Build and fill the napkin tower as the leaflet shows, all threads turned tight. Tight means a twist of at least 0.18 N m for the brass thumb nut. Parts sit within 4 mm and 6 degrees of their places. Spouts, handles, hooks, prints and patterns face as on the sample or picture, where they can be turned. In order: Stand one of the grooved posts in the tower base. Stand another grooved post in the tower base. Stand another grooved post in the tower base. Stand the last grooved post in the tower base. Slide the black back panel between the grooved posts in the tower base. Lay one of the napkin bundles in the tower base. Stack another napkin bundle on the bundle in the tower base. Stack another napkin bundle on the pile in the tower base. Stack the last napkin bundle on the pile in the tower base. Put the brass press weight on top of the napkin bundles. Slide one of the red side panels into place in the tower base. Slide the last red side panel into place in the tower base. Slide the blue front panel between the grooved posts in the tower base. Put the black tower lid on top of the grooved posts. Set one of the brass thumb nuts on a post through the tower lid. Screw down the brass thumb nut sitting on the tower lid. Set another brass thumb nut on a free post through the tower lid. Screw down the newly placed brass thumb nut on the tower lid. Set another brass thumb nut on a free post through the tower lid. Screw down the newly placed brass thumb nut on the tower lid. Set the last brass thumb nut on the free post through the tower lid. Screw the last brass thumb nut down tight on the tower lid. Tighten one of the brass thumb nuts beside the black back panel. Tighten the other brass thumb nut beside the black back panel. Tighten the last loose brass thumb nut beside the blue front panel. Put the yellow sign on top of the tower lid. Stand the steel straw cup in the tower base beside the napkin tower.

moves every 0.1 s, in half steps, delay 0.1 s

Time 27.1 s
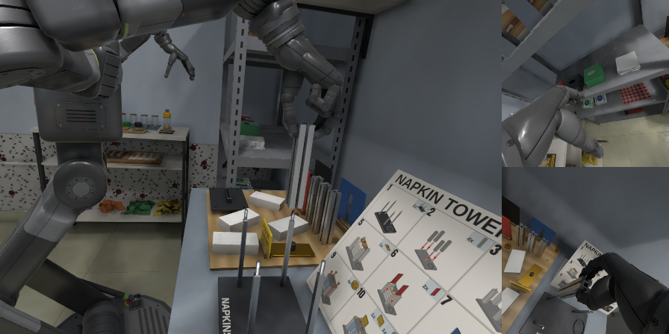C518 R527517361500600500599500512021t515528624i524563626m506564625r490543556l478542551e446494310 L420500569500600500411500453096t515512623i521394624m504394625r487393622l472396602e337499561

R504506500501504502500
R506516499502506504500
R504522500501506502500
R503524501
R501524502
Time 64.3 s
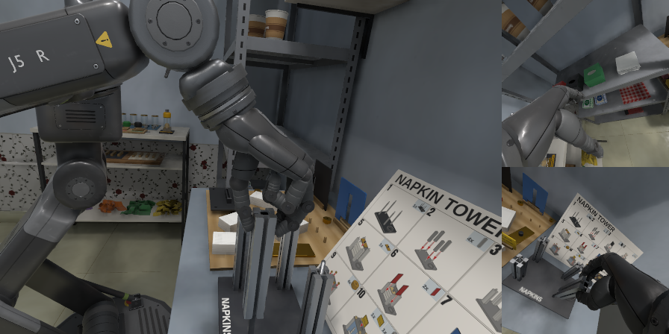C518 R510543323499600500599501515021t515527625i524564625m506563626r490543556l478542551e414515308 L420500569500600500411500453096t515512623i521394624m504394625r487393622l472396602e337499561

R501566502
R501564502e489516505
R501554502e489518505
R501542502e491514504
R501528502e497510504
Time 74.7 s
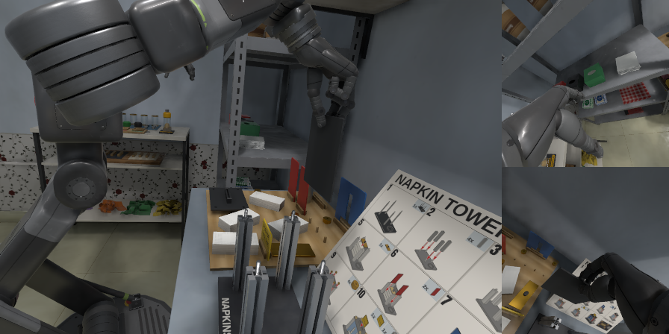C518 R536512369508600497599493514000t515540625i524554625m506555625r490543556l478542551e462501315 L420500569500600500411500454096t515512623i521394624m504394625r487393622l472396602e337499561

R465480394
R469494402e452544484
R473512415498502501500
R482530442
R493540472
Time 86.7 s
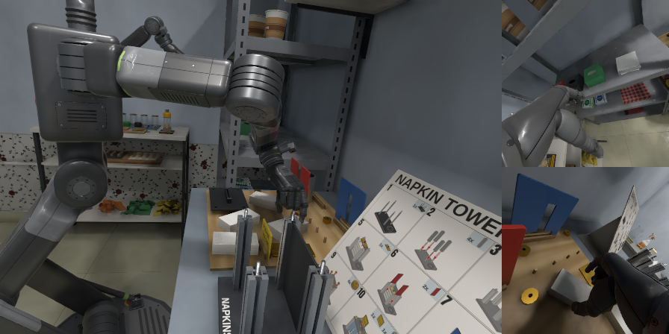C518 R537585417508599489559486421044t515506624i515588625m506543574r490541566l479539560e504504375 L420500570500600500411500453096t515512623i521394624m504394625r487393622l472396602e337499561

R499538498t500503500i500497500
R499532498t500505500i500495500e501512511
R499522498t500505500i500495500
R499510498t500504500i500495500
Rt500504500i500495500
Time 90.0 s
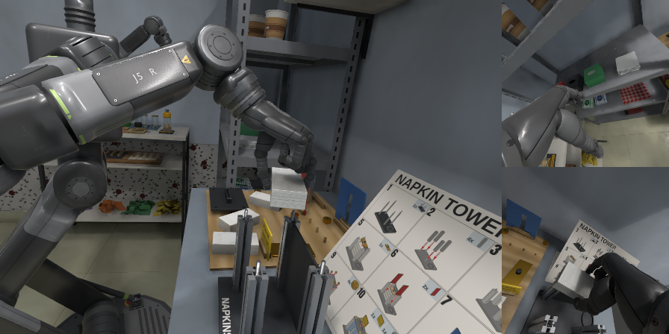C518 R519538350514599501599486499031t515514624i515577625m506545563r490543556l478542551e425526310 L420500569500600500411500454096t515512623i521394624m504394625r487393622l472396602e337499561

R485540461498480501500e449524510
R496536487498490501500e472514507
hold
hold
R501500502500500500500
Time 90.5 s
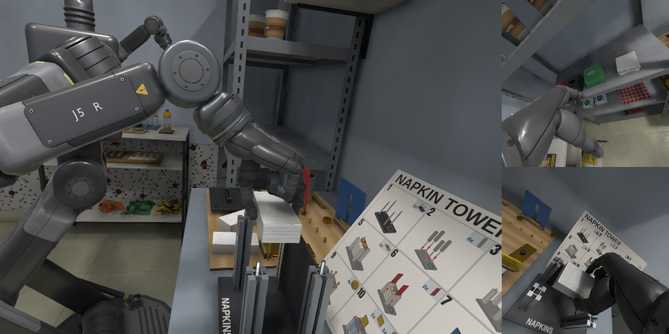C518 R515545342514599502598486511031t515514624i515577625m506545563r490543556l478542551e418530312 L420500569500600500411500454096t515512623i521394624m504394625r487393622l472396602e337499561

hold
hold
hold
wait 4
R504500504
hold
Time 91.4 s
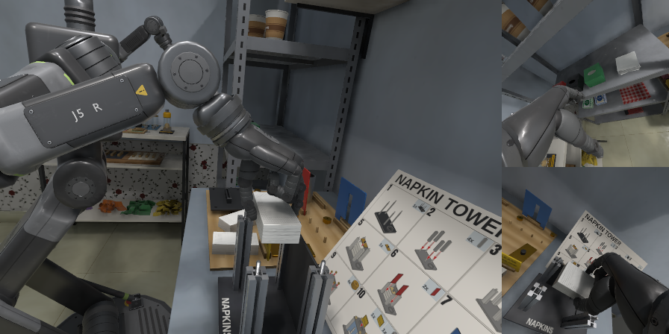C518 R515545342514599502598486511031t515514624i515577625m506545563r490543556l478542551e418530312 L420500569500600500411500453096t515512623i521394624m504394625r487393622l472396602e337499561

hold
hold
R501498502
hold
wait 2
R504516498499498503500
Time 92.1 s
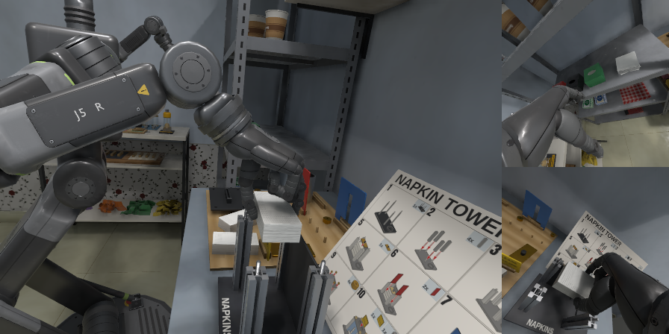C518 R516545343514599502598486511031t515514624i515577625m506545563r490543556l478542551e418530312 L420500569500600500411500454096t515512623i521394624m504394625r487393622l472396602e337499561

R506536495497496504500
R504560496e485512505
R504574498e480520510
R503580501e478522511
R501582502t499510499i502490499e478516511
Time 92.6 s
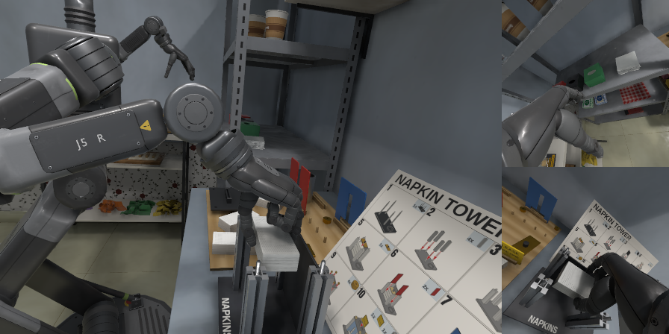C518 R516560342512599501598488513031t515514624i515577625m506545563r490543556l478542551e415533313 L420500569500600500411500453096t515512623i521394624m504394625r487393622l472396602e337499561

R501582502e483498502
R501584502e488478493
R502584499e497476490
R502580499e499496498
R503566501e500512504
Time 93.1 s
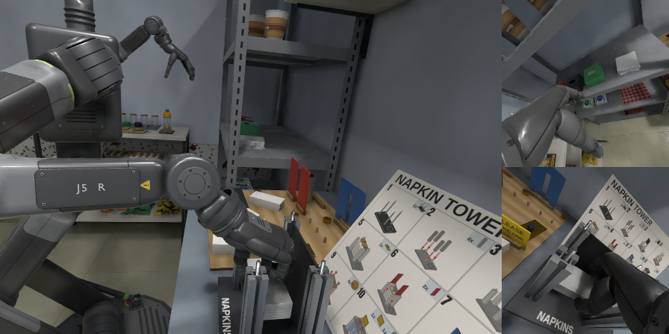C518 R516580342512599501598488513031t513515624i516577625m506545563r490543556l478542551e413530312 L420500569500600500411500453096t515512623i521394624m504394625r487393622l472396602e337499561

R501548502t502510499e499516507
R501530502e498512505
R500522500t502508499i500492499e500508504
Rt500503500i500497500e499504503
R503500501t499500500i500501500
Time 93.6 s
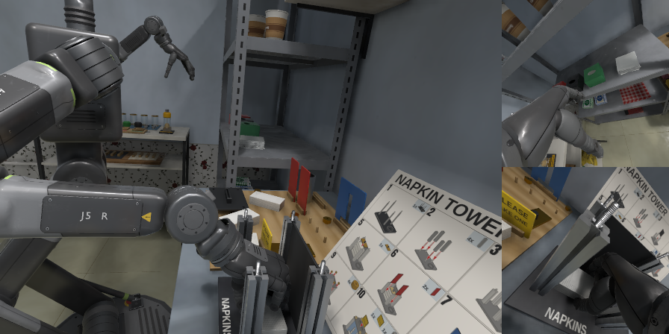C518 R516590342512599501598488513032t514514624i516577625m506545563r490543556l478542551e413533314 L420500569500600500411500454096t515512623i521394624m504394625r487393622l472396602e337499561

Rt499499500i500502500
R503496501t499498500i500502500
Ri500502500
R500496500t500497500i501503500
R500494500502500495500i500503500m500500501r500500501l500499501
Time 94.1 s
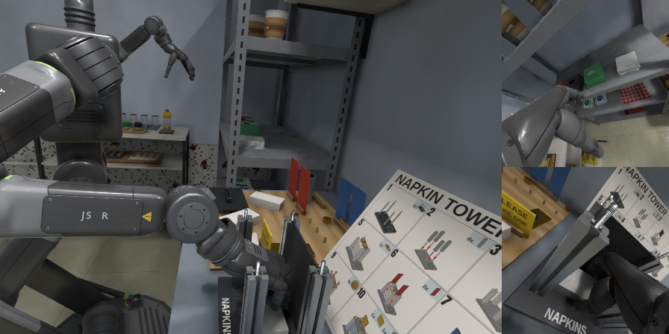C518 R516590342512599501598488513036t513512624i516581625m506545563r490543556l478542551e413533314 L420500569500600500411500454096t515512623i521394624m504394625r487393622l472396602e337499561

R498490501501500488500t501499500m500499505r500500503l501498503e479498502
R498490501502500486500m500498507r500499504l501498506e476494501
R498490501502500486500t501503500i499497500m500499510r500498509l501498508e474494502
R498490501504500485500t501503500r500498507l501499505e476498505
R500492500503500483500t501508500i500493500m500501502r500499503l500500501e476500505
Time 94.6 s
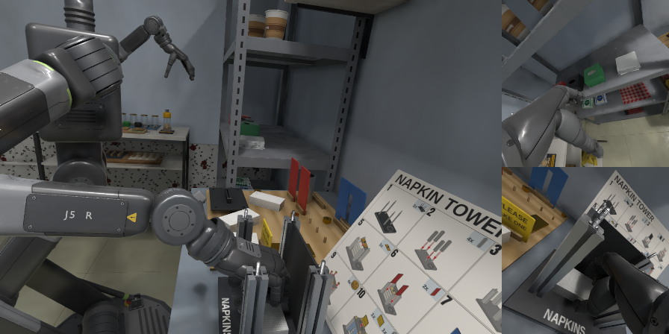C518 R516587342522597503597477513036t514511624i515582626m506543572r490541563l479539558e409532314 L420500569500600500411500453096t515512623i521394624m504394625r487393622l472396602e337499561

R503496501501500484500t501500500i500499500m500501501r500500502l500500501e479506506
R504500503502500486500t501504500i501495500m500501500r500500501l500499500
R505500502502500490500t500499500i500501500m500500501l500500501
hold
R503500501
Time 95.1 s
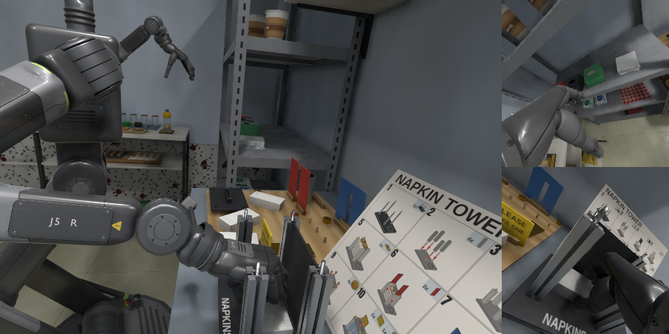C518 R516587342534594504593466512030t515515625i515577626m506544574r490540566l478539559e404534316 L420500569500600500411500453096t515512623i521394624m504394625r487393622l472396602e337499561

hold
Ri500501500
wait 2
R491484500t500495500i500505500e493472490
R481466498t500491500i500509500e487446482
R480440501498494501500t500492500e489420474
R485424505496486502500i500504500e501400470
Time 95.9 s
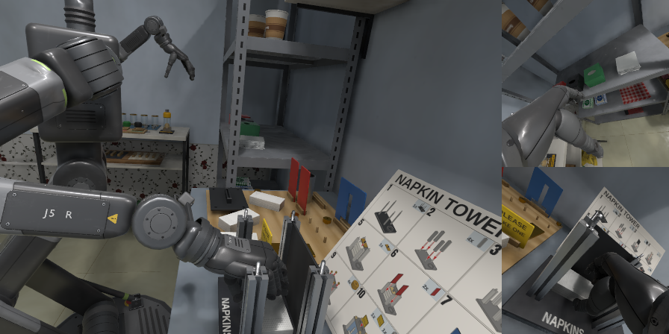C518 R515584342534594504593466512038t515510625i515584626m506544574r490540566l478539559e403529314 L420500569500600500411500454096t515512623i521394624m504394625r487393622l472396602e337499561

R485426514494476505500e512380470
R480440519492470506500e525358474 Le501502502
R481454525492468506500e535354485
R481462529495468507500e543360497
R483468533495472507500e554364509
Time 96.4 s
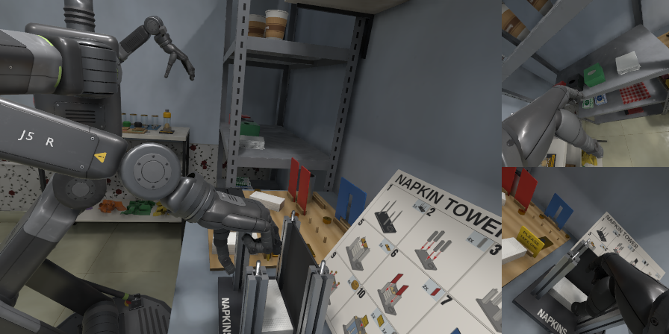C518 R509566346528596506589471536045t515506625i515588626m506544574r490540566l478539559e410492308 L420500569500600500411500453096t515512623i521394624m504394625r487393622l472396602e337499561

R487472533494478505500e529418510
R487476538494478505500e492498502
R486472543496474504500e479524497
R484468557494468505500e496514497
R488470566492464506500e519506497
